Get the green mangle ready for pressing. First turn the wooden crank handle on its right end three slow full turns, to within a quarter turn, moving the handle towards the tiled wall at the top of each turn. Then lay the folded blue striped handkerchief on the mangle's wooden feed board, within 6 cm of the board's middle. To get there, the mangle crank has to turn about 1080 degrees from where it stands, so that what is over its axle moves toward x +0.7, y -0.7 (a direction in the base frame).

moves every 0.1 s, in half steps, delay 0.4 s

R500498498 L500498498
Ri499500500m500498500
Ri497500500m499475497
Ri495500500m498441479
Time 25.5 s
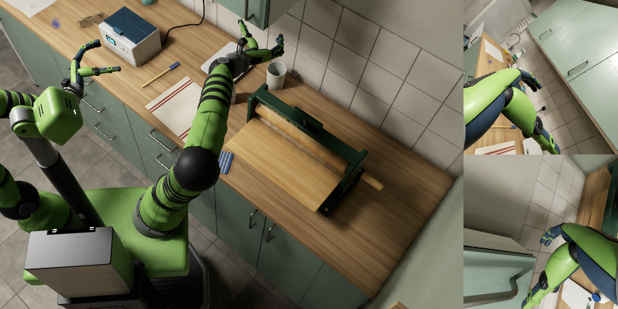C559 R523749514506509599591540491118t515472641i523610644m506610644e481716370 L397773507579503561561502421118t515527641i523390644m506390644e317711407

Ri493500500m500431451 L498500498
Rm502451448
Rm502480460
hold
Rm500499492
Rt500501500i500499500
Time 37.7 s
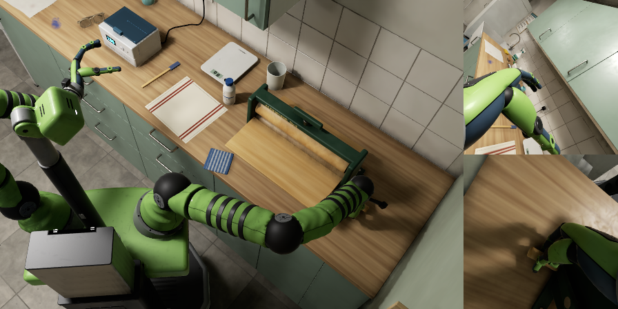C559 R619863416550566556457575450002t517535646i515569645m507535570e531767349 L397773507579503561561502421118t515527641i523390644m506390644e316712407

R515380521519498482500
R531390538519500484500
R545406556516500486500t499504499i501486496
R556422570514500489500
R569450583
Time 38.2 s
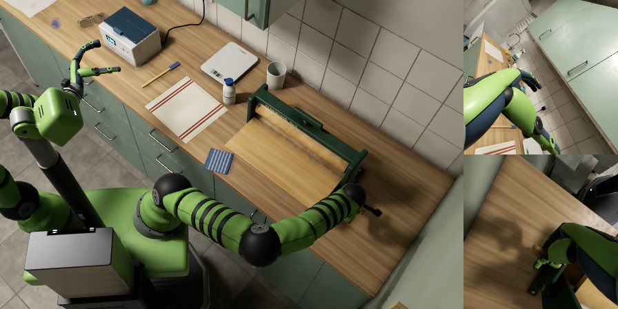C559 R614842411555555563464583458000t517539646i515567644m506536568e517758340 L397772507579503561561502421118t515527641i523390644m506390644e316711407

R575476590
R575508592502500498500t500509499
R575534590497502503500e582538585
R564562580493502506500i501493499e580544587
R553584566488502509500
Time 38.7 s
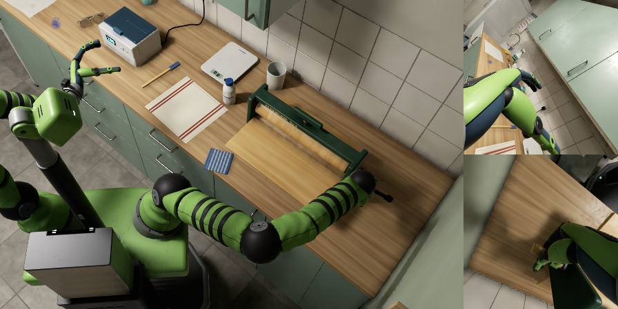C559 R623829421558548566469588464000t516535646i515562643m506536567e520758342 L397772507579503561561502421118t515527641i523390644m506390644e317711407

R537602547486502511500i500496499
R522612526484502512500
R502618502483502514500i500497499
R484614481483502514500 L496498499
R465604459483502514500e511524502
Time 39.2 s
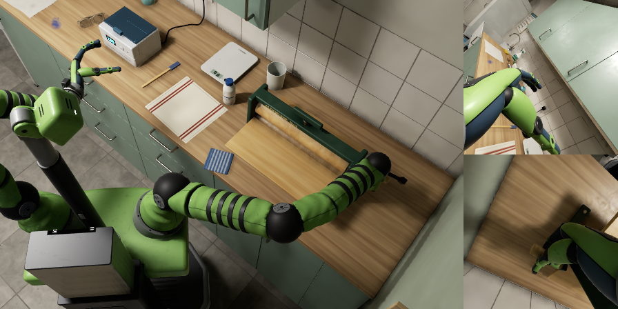C559 R636836436555552565466585460000t516532646i516558643m506536566e535765358 L397773507579503562561502421118t515527641i523390644m506390644e317712407

R451588441486502511500
R437566426490502508500i501493498
R431544415493502506500
R425516410497502503500i501490497
R425492408500500500500
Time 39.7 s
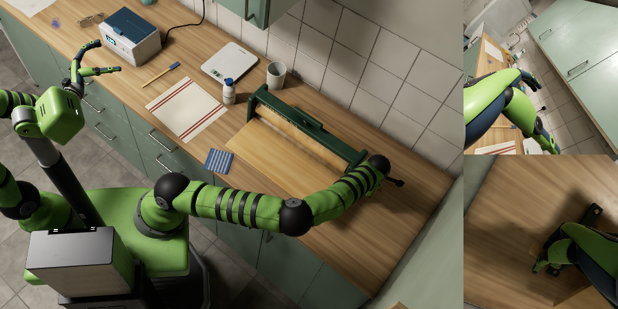C559 R636858436550564558458577451001t516533646i515561643m506536567e543775366 L397772507579503561561502421118t515527641i523390644m506390644e316712407

R428462413505500495500
R434438420509500492500
R445416434514500489500e414434431
R457396450516500486500t500507499i501484495e415438438
R476384472517500484500e424448451
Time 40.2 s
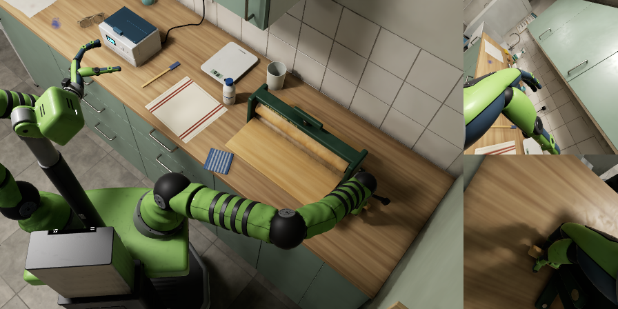C559 R623865421548568556456574449001t516534646i515565644m506536567e537771356 L397772507579503561561502421118t515527641i523390644m506390644e316712407

R492380493519500484500t500504500e439462462
R511384514519500484500
R525392531517498486500t499506499
R541406550516498486500t499506499i501488497
R555426566512500489500
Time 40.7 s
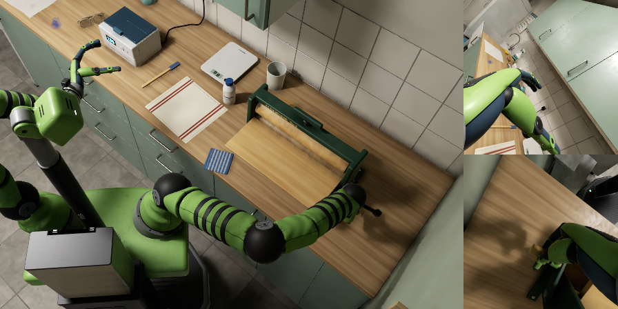C559 R614847411554557561462582457000t517537646i515566644m506537567e519758341 L397772507579503561561502421118t515527641i523390644m506390644e316711407

R567452582509500492500
R575476590
R575508592500500498500
R572534589497500503500t500510499i501492498
R564562578491502506500
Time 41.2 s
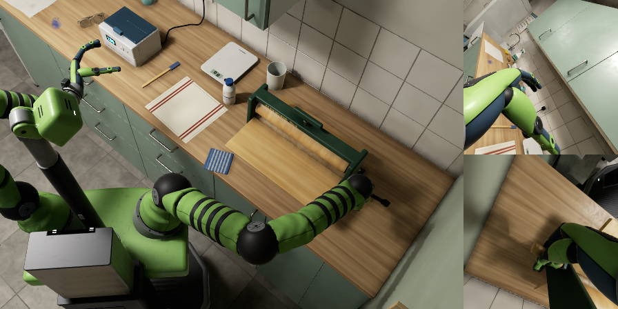C559 R620830417557548566468588464000t516537646i515563643m506536566e517757341 L397772507579503561561502421118t515527641i523390644m506390644e317712407

R553584566490502508500
R539602547486502511500e565554574
R522614528484502514500
R503618503483502514500i500497499
R484616483483502514500
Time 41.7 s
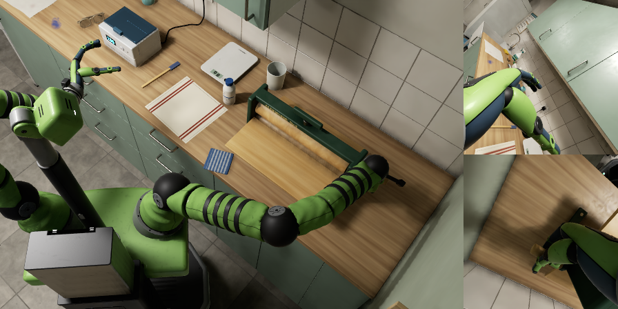C559 R635834435556551565467586461000t516533647i516559643m506536566e534765358 L397772507579503562561502421118t515527641i523390644m506390644e317712407

R465606459482502512500t500513499
R451592441484502512500
R437570426488502509500i501493498
R429548417491502508500i501491497e469476449
R423520410497502503500i501489497
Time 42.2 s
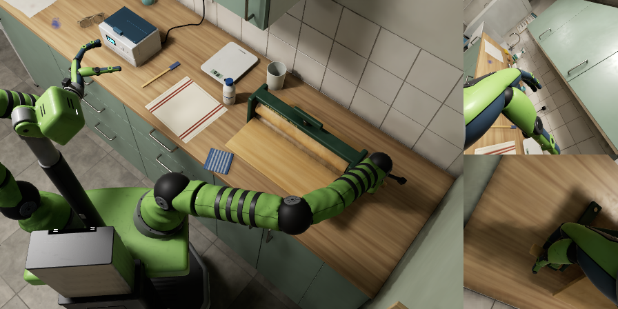C559 R637856437551562560459578453001t516533647i515561643m506536567e543774366 L397773507579503561561502421118t515527641i523390644m506390644e316712407

R423496408500502500500
R426468412505500497500
R431442419509500492500
R445416434512500489500t500508499
R457398450516500486500
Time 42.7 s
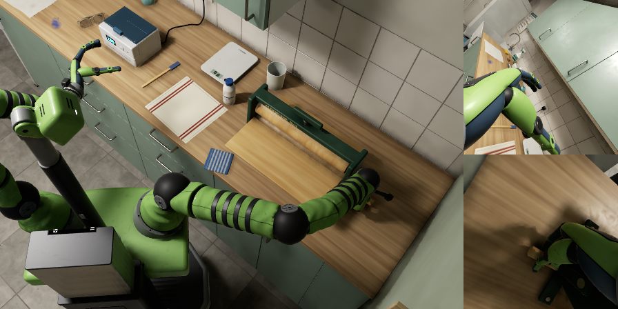C559 R626865425548568556456574449001t517535647i515566645m506536567e539772359 L397772507579503561561502421118t515527641i523390644m506390644e316711407

R476384472517500484500t500504499i502479494
R495376497519498482500t499504499e439460464
R517376523519498482500e461472482
R537382547521498481500e485484499
R546408560516498486500t499504500
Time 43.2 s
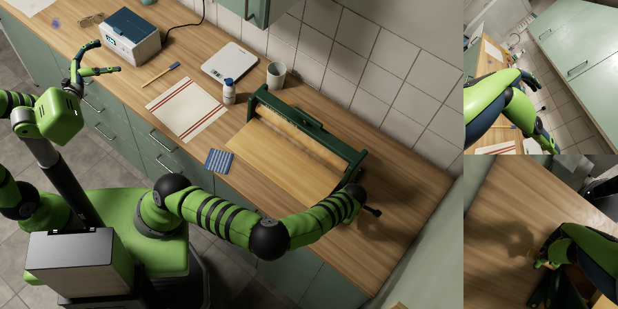C559 R613853410553561559459579455001t517542646i514579646m506537567e521759343 L397772507579503561561502421118t515527641i523390644m506390644e316711407

R554426568514500489500i501485496
R556448570510500492500t499507499 L498500500
R553472566t499508499
R537488547t500507499
hold
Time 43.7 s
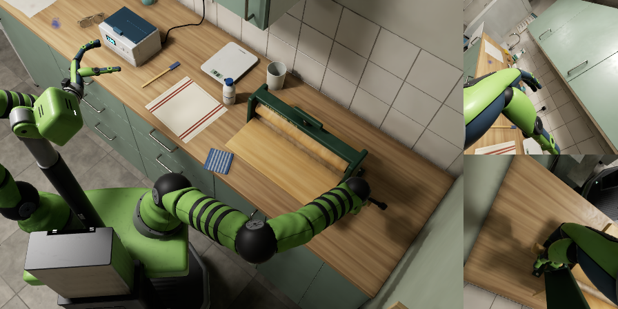C559 R618833415557550565467587462000t517541646i515566644m506536566e516755341 L397772507579503562561502421118t515527641i523390644m506390644e317711407

hold
hold
R499502504502500498500t500507499i500491498
hold
hold
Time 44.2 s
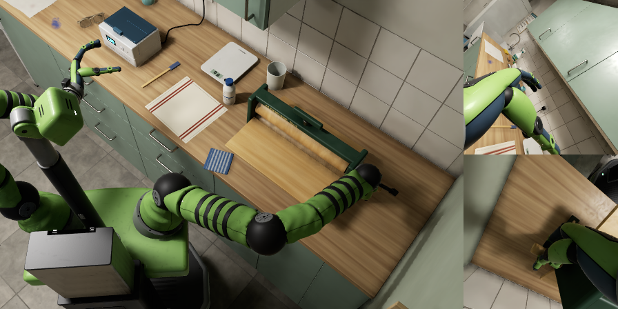C559 R626827424558547567469588465000t517539647i516564643m506536566e523757347 L397772507579503561561502421118t515527641i523390644m506390644e317712407

Rt500506499i500493499
Rt500502500i500498500
Rt500499500i500501500
R498502502t500499500
Rt499498500i500501499
Rt499498500i500502499
Rt499491501i500506500m500499502
Rt498478500i500510500m500496506
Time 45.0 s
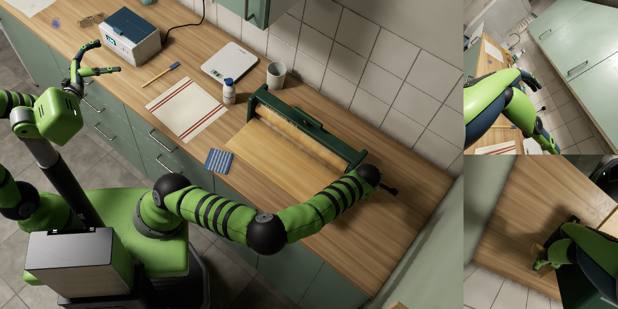C559 R626827424558546567470589465000t517536647i515566644m506536566e523757347 L397772507579503561561502421118t515527641i523390644m506390644e316712407

Ri500507500m500498511
Rt498486499i500502500m501500510
Ri500497500m501501510
Ri500495500m501501509
Ri500495500m500502510
Ri500495500m500502511
